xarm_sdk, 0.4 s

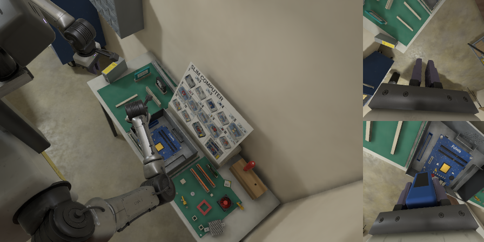R 444 40 198, 13 7 -99, 53 -84 1, 42. L 390 231 463, 0 0 -100, -91 -41 0, 12. Base. Camera 178 -395 1254, 35 27 -90, 72 -69 8
right.set_servo_cartesian([443.6, 39.5, 198.4, 179.6, -8.3, 32.4])
right.set_gripper_position(378)
left.set_servo_cartesian([390.3, 230.8, 462.7, 179.9, -0.2, -65.8])
left.set_gripper_position(108)
base.move(0.0, 0.0, 0.0)

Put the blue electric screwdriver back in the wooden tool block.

right.set_servo_cartesian([445.5, 39.7, 214.6, 179.6, -8.4, 32.4])
right.set_gripper_position(288)
left.set_servo_cartesian([390.4, 230.7, 462.5, 179.9, -0.2, -65.7])
